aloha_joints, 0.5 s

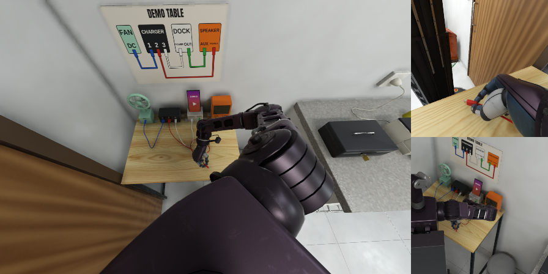R joints 25 54 -63 90 -80 68 117, 263 -195 892, -49 -5 -87, 1 100 -6, 0, tips 13 31 103, 14 47 104, 6 38 54, -8 36 48, -18 34 44. Torso joints 856. Base. Head -42 60. Camera 99 -48 1560, 37 -33 -87, -67 -74 0
[0.430, 0.935, -1.107, 1.562, -1.404, 1.192, 2.041, 0.00, 0.013, 0.031, 0.103, 0.014, 0.047, 0.104, 0.006, 0.038, 0.054, -0.008, 0.036, 0.048, -0.018, 0.034, 0.044, 0.856, 0.000, 0.000, 0.000, -0.741, 1.052]

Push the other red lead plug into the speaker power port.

[0.409, 1.073, -1.117, 1.755, -1.514, 1.149, 1.992, 0.00, 0.014, 0.039, 0.101, 0.015, 0.039, 0.102, 0.006, 0.038, 0.053, -0.008, 0.036, 0.047, -0.018, 0.035, 0.043, 0.856, 0.000, 0.000, 0.000, -0.739, 1.051]
